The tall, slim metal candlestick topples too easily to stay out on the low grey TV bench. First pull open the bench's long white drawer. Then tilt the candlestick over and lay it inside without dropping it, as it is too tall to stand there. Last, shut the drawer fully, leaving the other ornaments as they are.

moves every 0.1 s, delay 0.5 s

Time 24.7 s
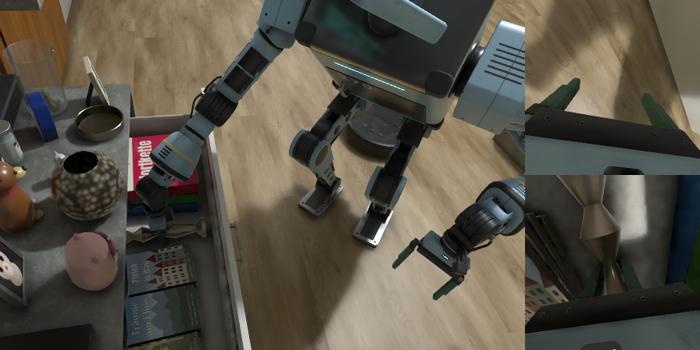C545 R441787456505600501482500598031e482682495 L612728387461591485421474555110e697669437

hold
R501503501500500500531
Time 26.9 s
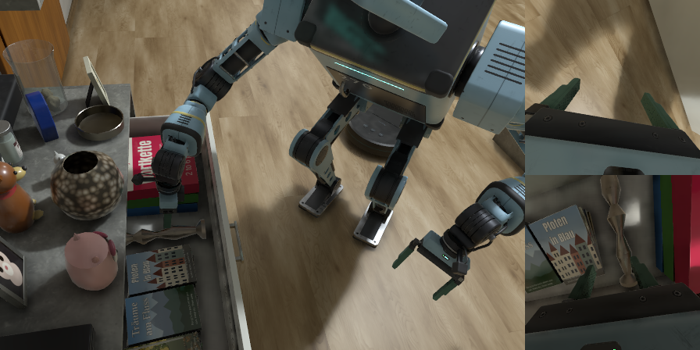C545 R449752449488599498483500599062e477679521 L612728387461591485421474555110e697669437

R533472482498500509500
R536470481498500510500
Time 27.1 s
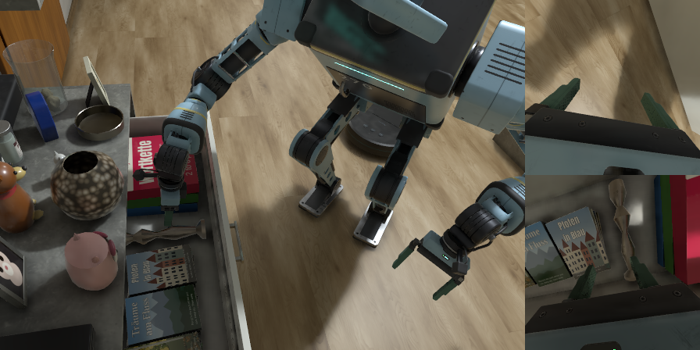C545 R450744444486599497483501599062e476678520 L612728387461591485421474555110e697669437

R537470480498499510500
R536471479498499509500
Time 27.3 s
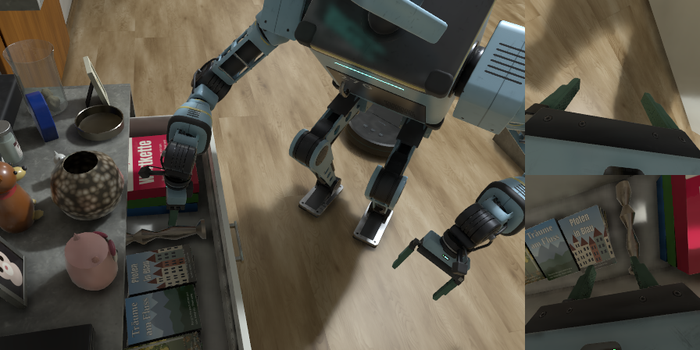C545 R455737440482598496483500599062e477679518 L612728388461591485421474555110e697669437

R535474480499500509500
R532478482499500508500e512504470
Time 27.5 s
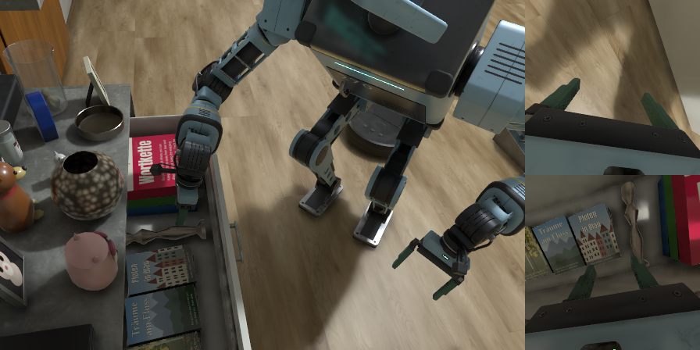C545 R462732436475597495483501599062e478679516 L612728388461591485421474555110e697669437

R529484484498500507500e511503474
R527490486499500506500e507499475
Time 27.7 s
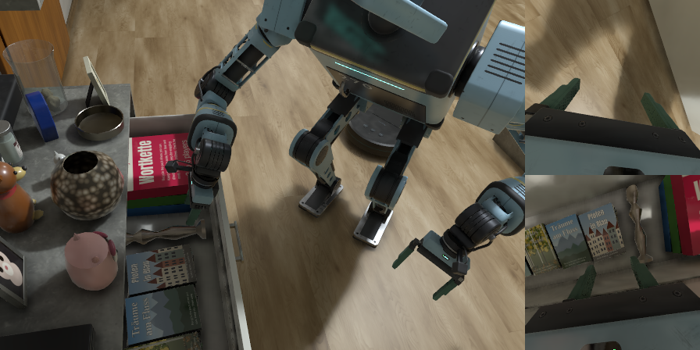C545 R470725431468594494483500598062e480681512 L612728387461591485421474555110e697669437

R529495487499499505500e489485470
R527499488499500505500e476471463
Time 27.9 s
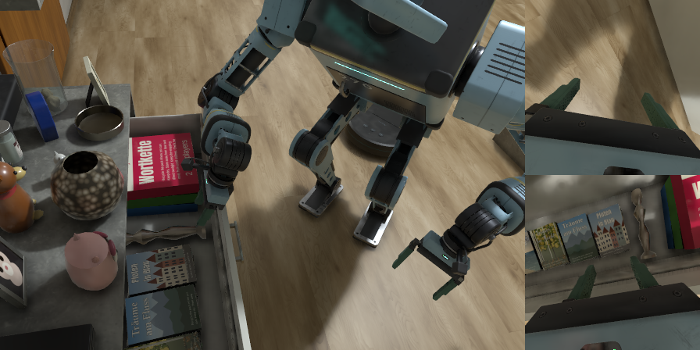C545 R477718426461592492482501598062e482683506 L612728387461591485421474555110e697669437

R524505490499500505500e484474465
R524511489499500504500e502488472
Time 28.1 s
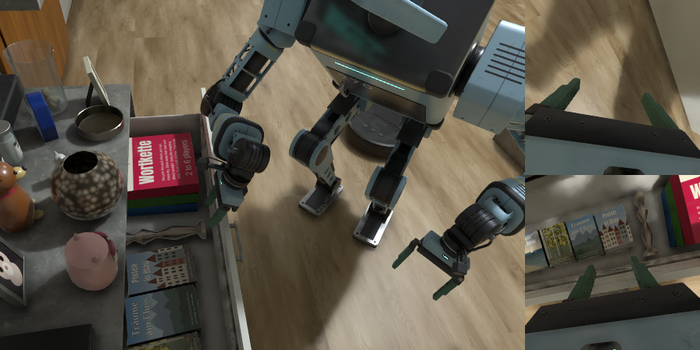C545 R484714422456589492482500598062e485684499 L612728387461591485421474555110e697669437

R523516488499500504500e515500479
R519520486499500504500e519505484
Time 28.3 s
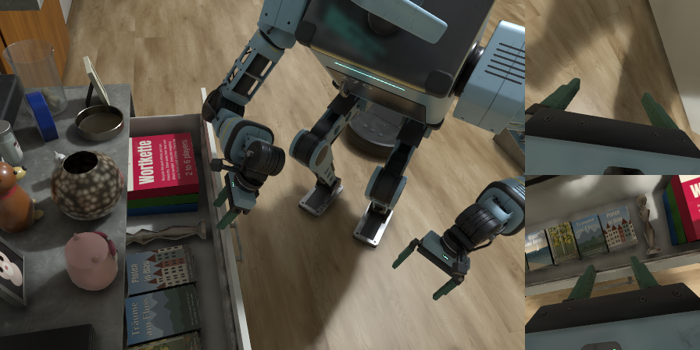C545 R490712419452587491482500598062e486684493 L612728387461591485421474555110e697669437

R512522486499500504500e518505487
R506522486499500504500
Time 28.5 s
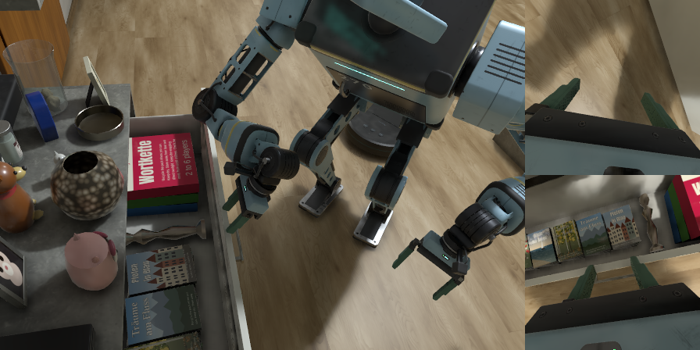C545 R495712416448585490482500598062e481678486 L612728387461591485421474555110e697669437

R502516488
hold
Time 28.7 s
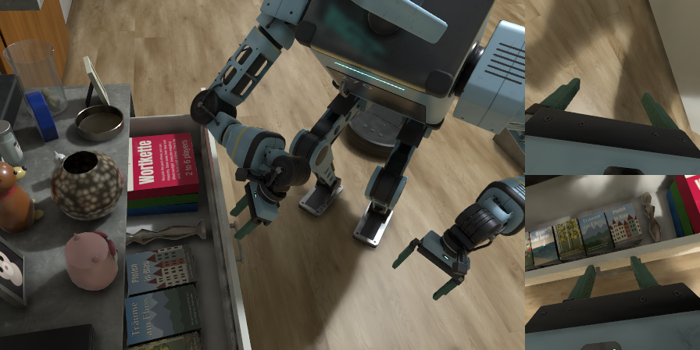C545 R501715413445583490482500598062e481675479 L612728388461591485421474555110e697669437

hold
hold
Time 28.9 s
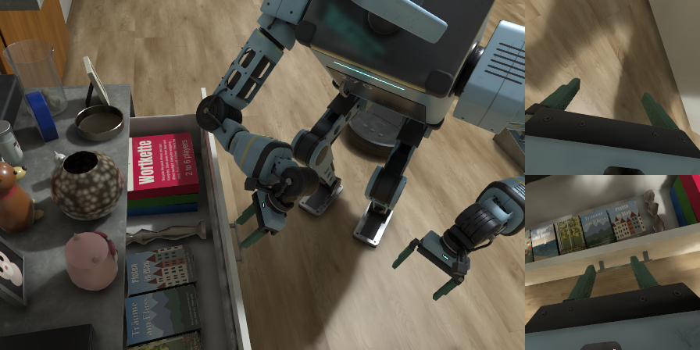C545 R504720410442581490482500598062e485676476 L612728387461591485421474555110e697669437

hold
R493500498500500501500
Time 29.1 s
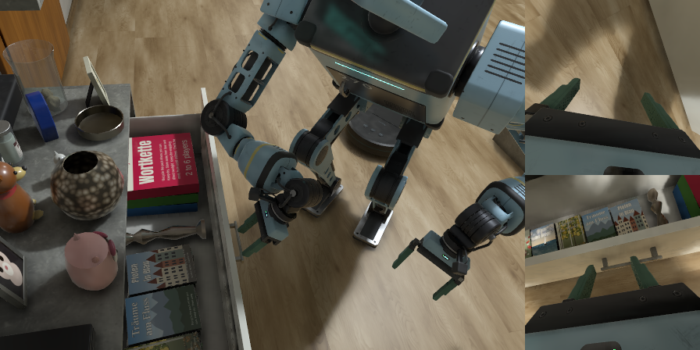C545 R505724407440579489482500598062e488677473 L612728387461591485421474555110e697669437

R485500496
R480500495
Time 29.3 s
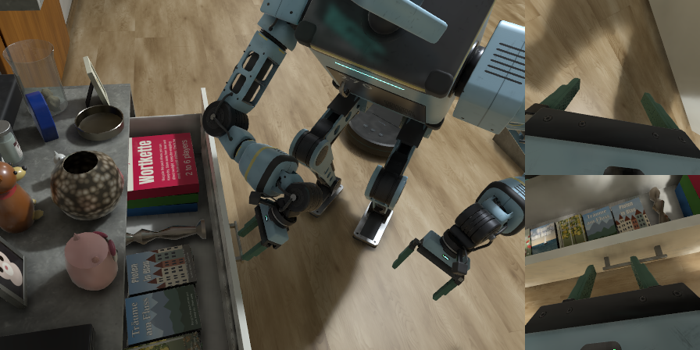C545 R505725406440579489482500598062e489678472 L612728387461591485421474555110e697669437

R478500495
R470500493
R459500491e481489505
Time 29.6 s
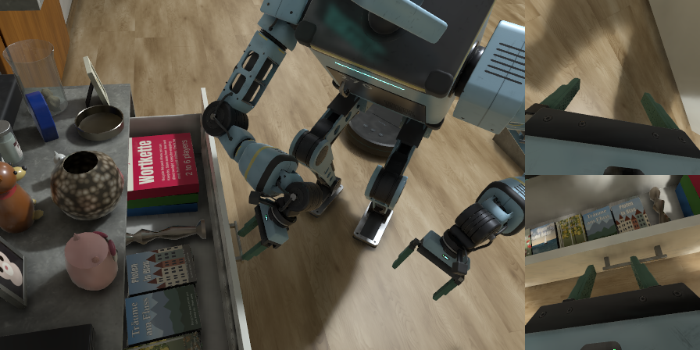C545 R505725406440579489482500598062e489678472 L612728387461591485421474555110e697669437

R454500490e479487505
R454500490e481488505
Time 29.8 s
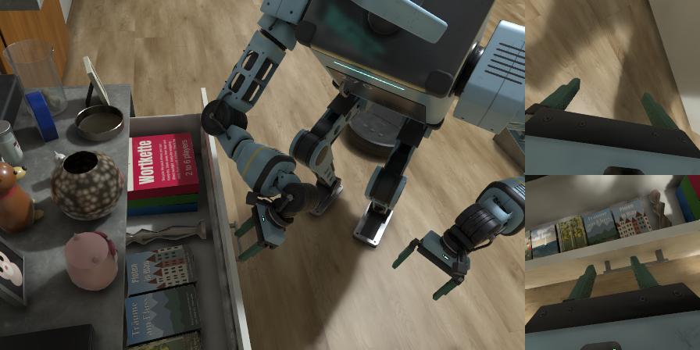C545 R502725406439579489482500598062e488677473 L612728388461591486421474555110e697669437

R454500490e483489505
R454500490e485489504
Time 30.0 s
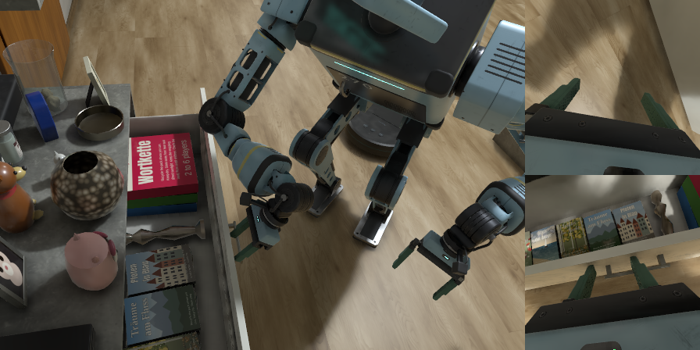C545 R499725405440579489481500598062e486676473 L612728388461591485421474555110e697669437

R453500490e487489503
R453499490e488489502
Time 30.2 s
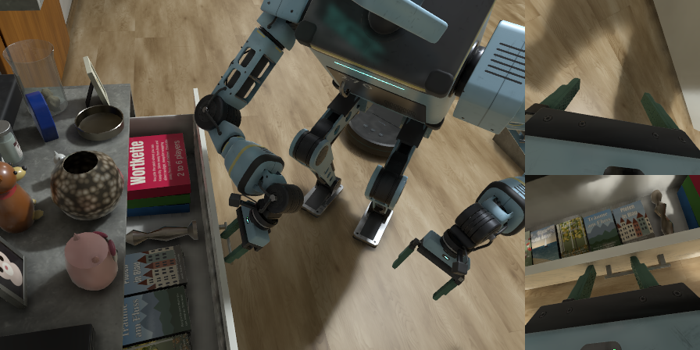C545 R491725404440580489481500598062e483674474 L612728388461591485421474555110e697669437

R453499490e490489501
R454499490e491489499
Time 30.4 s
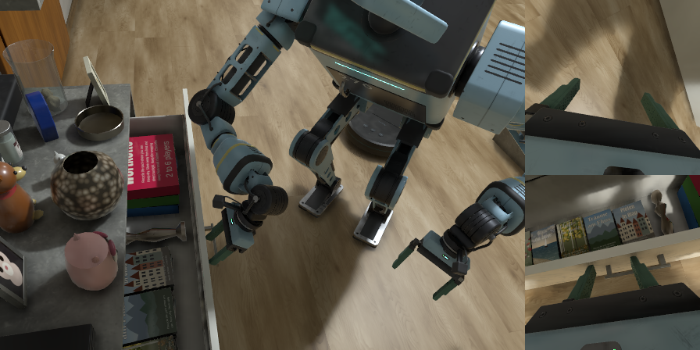C545 R482725402440579489481500598062e479672475 L612728387461591485421474555110e697669437

R457499491
R462499492
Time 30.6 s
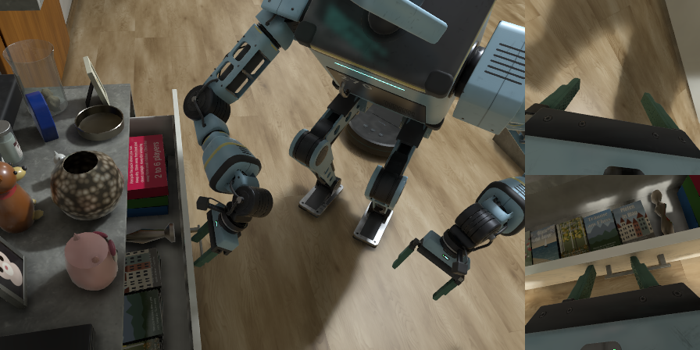C545 R473725400440579489481500598062e476670476 L612728388461591485421474555110e697669437

R470499494
R476499495
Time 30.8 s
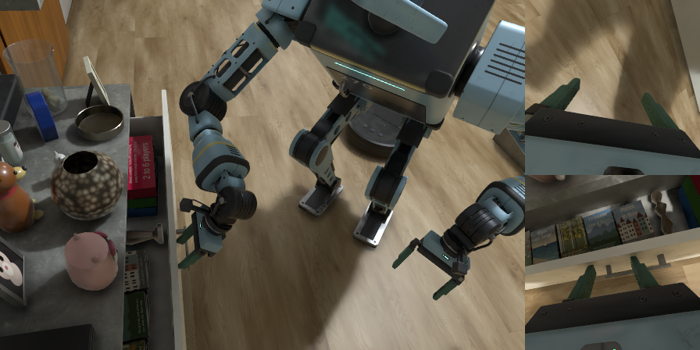C545 R464725398440580489481500598062e474668477 L612728388461591485421474555110e697669437

R481499497
R485499497
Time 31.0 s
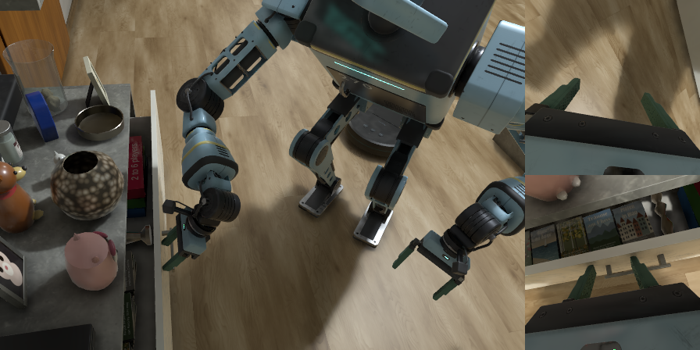C545 R455725397440580489481500598062e472665476 L612728388461591485421474555110e697669437

R486499498
R487499498
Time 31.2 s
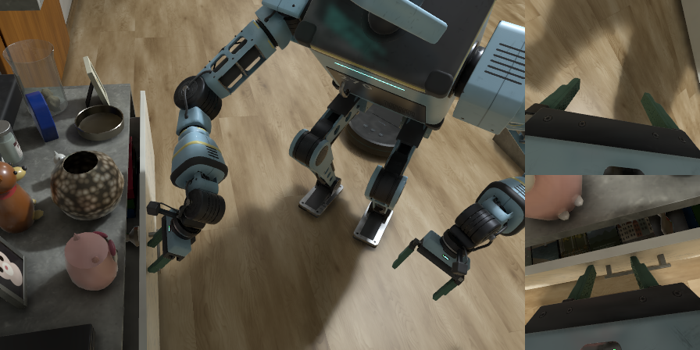C545 R447726395440579489481500598062e471664476 L612728387461591485421474555110e697669437

hold
R494499500
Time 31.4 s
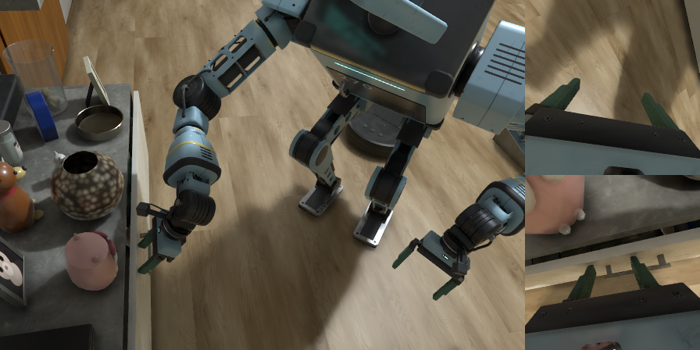C545 R443726394440579489481500598062e471663475 L612728387461591485421474555110e697669437

hold
hold
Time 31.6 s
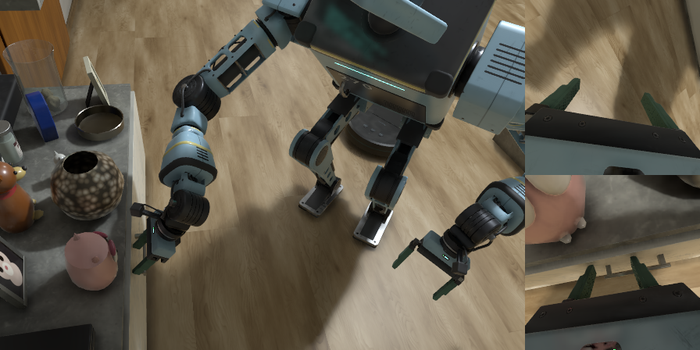C545 R440726394440579489481500598062e471662474 L612728388461591485421474555110e697669437

R502496502
R511492504499500501518
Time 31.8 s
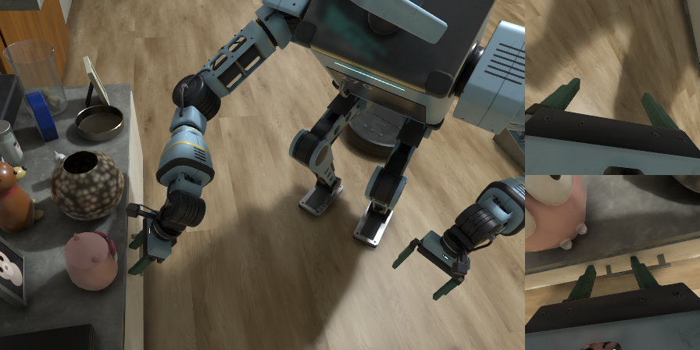C545 R438726393440579489481500598062e470662474 L612728388461591485421474555110e697669437

R525488506
R534486508e497500505
R537486508
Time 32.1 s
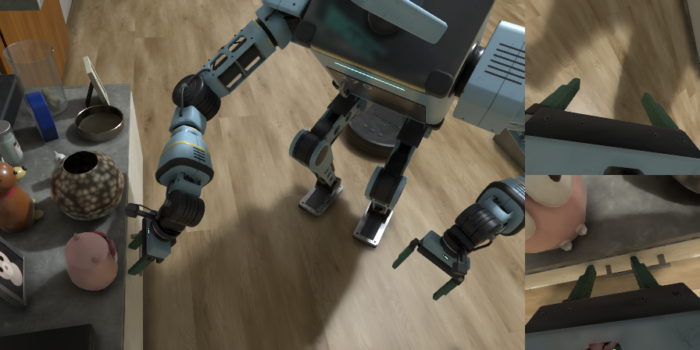C545 R438726393440580489481500598062e470662474 L612728388461591485421474555110e697669437

R535486508
R530489508
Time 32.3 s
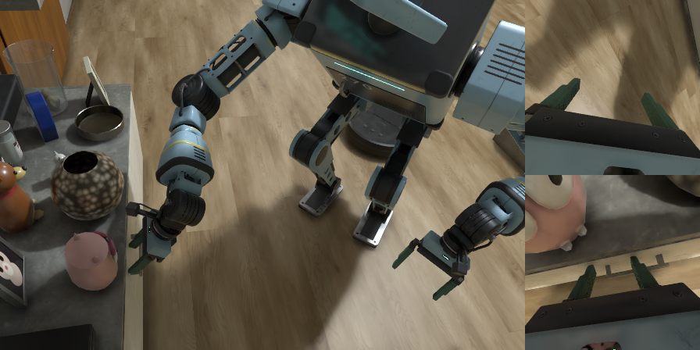C545 R439724394440579489481500598062e470662474 L612728387461591486421474555110e697669437

R521492505
R512496502
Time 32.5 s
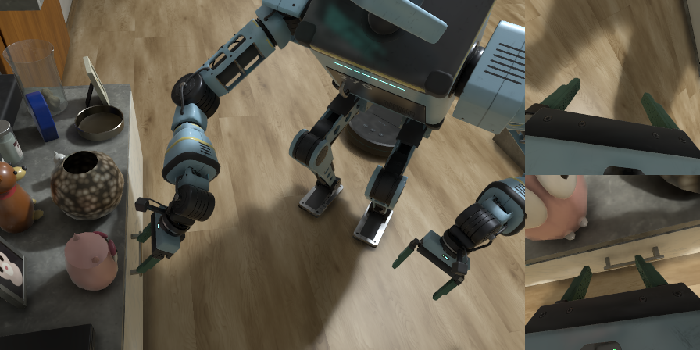C545 R445721395440579488481501598080e470663476 L612728387461591485421474555110e697669437

hold
hold
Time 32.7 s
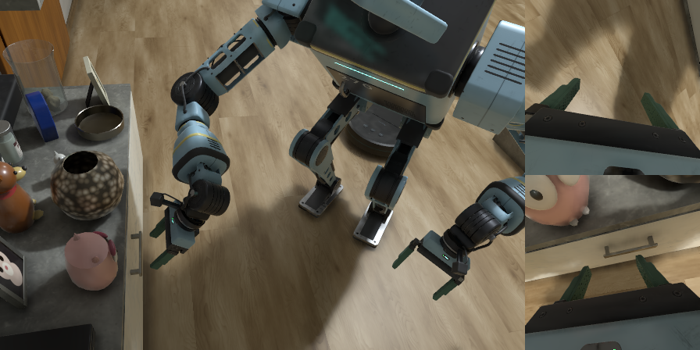C545 R453718396440579488481501598080e469662477 L612728387461591485421474555110e697669437

hold
R500500500
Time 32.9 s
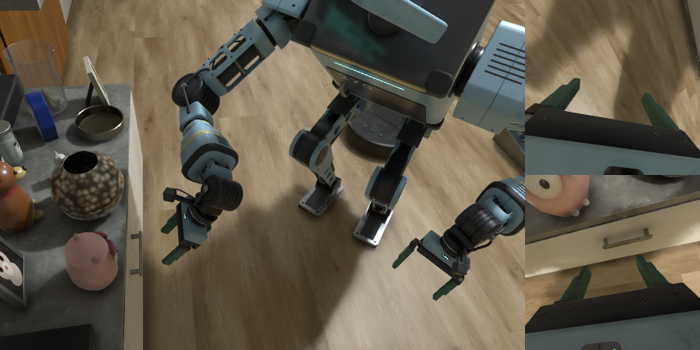C545 R459716398440579488481501598080e470663478 L612728387461591485421474555110e697669437

hold
hold
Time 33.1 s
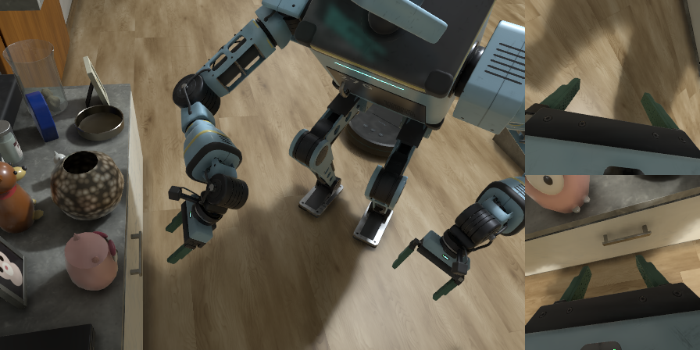C545 R461715398440579488481501598080e470664477 L612728387461591485421474555110e697669437

hold
hold
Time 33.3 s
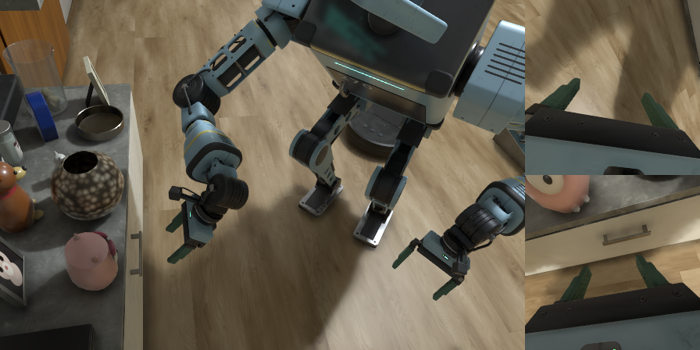C545 R461715398440579488481500598080e470664477 L612728387461591485421474555110e697669437

hold
hold
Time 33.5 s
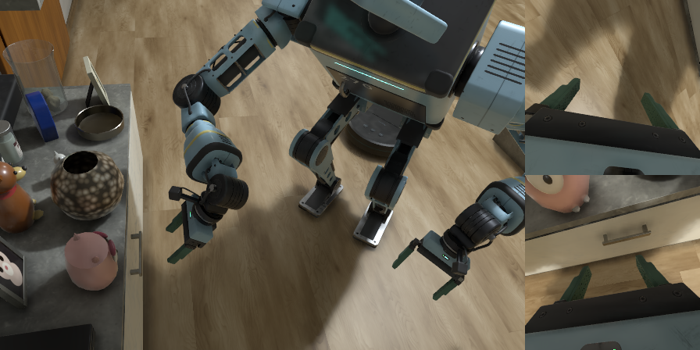C545 R461715398440579488481500598080e470664477 L612728388461591485421474555110e697669437

hold
hold
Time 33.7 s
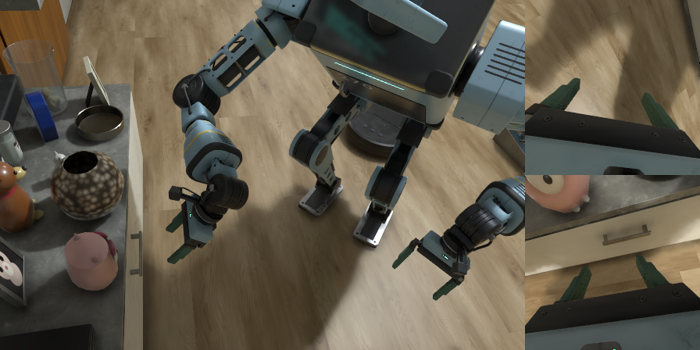C545 R461715398440579488481500598080e470664477 L612728388461591485421474555110e697669437

hold
hold
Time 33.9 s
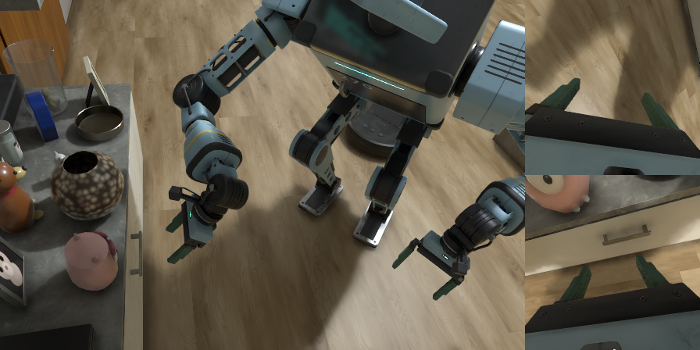C545 R461715398440579488481500598080e470664477 L612728388461591485421474555110e697669437

done
